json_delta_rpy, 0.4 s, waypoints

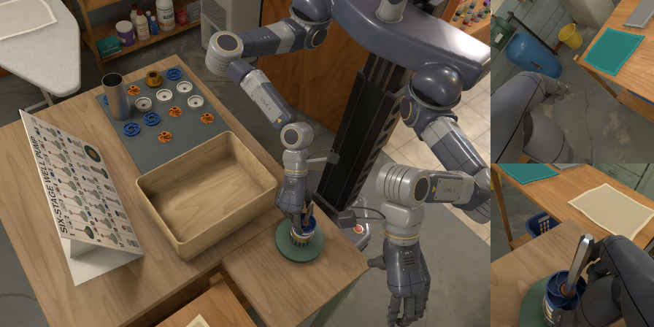R 453 179 121, -15 40 -90, 94 35 0, 33, tips 16 14 125, 15 80 126, 7 45 63, -10 43 56, -22 41 51. L 556 438 331, -1 0 -100, -50 -87 0, 96, tips 15 12 123, 21 -106 124, 4 -106 125, -13 -107 122, -28 -104 102. Base. Camera 965 438 1126, -42 -41 -81, -74 67 5

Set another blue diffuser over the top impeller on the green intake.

{"right": {"position": {"x": 0.2, "y": -1.2, "z": 2.2}, "grip": 0.34, "thumb": {"thumb_x": 0.5, "thumb_y": -1.1, "thumb_z": 0.0}, "index": {"index_x": -0.1, "index_y": 0.1, "index_z": 0.0}, "middle": {"middle_x": 0.0, "middle_y": -0.8, "middle_z": 0.6}, "ring": {"ring_x": -0.1, "ring_y": 0.2, "ring_z": -0.1}, "little": {"little_x": 0.4, "little_y": 0.0, "little_z": 0.0}}, "left": {"position": {"x": 0.0, "y": -0.1, "z": 0.1}}}
